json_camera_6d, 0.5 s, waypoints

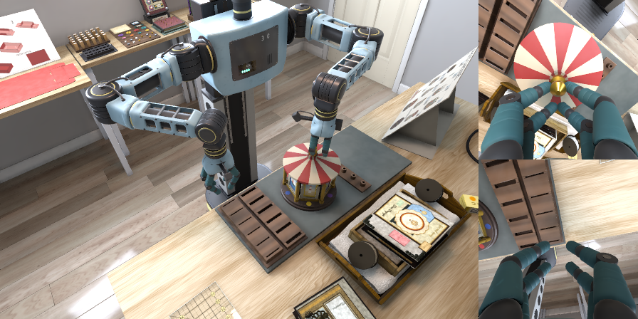R -52 73 906, 7 70 71, -91 34 -24, 22, tips 19 -19 131, 19 19 131, -19 19 131, -19 -19 131. L 249 -30 940, 7 70 71, 35 -68 64, 16, tips 19 16 130, 19 -16 130, -19 -9 132, -19 6 132. Base. Camera 870, -7 -70 -71
{"right": {"position": [-0.052, 0.073, 0.906], "rotation": [0.412, 0.628, -0.660, -0.909, 0.340, -0.243], "gripper": 0.022, "thumb": [0.019, -0.019, 0.131], "index": [0.019, 0.019, 0.131], "middle": [-0.019, 0.019, 0.131], "ring": [-0.019, -0.019, 0.131]}, "left": {"position": [0.249, -0.030, 0.940], "rotation": [-0.933, -0.203, 0.297, 0.352, -0.685, 0.638], "gripper": 0.016, "thumb": [0.019, 0.016, 0.130], "index": [0.019, -0.016, 0.130], "middle": [-0.019, -0.009, 0.132], "ring": [-0.019, 0.006, 0.132]}, "base": [0.000, 0.000, 0.000]}

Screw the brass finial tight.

{"right": {"position": [-0.052, 0.073, 0.906], "rotation": [0.411, 0.627, -0.662, -0.909, 0.341, -0.241], "gripper": 0.022, "thumb": [0.019, -0.019, 0.131], "index": [0.019, 0.020, 0.131], "middle": [-0.019, 0.019, 0.131], "ring": [-0.019, -0.020, 0.131]}, "left": {"position": [0.248, -0.041, 0.951], "rotation": [-0.893, 0.363, -0.267, -0.445, -0.616, 0.649], "gripper": 0.028, "thumb": [0.019, 0.021, 0.131], "index": [0.019, -0.021, 0.131], "middle": [-0.019, -0.020, 0.131], "ring": [-0.019, 0.021, 0.131]}, "base": [0.000, 0.000, -0.001]}
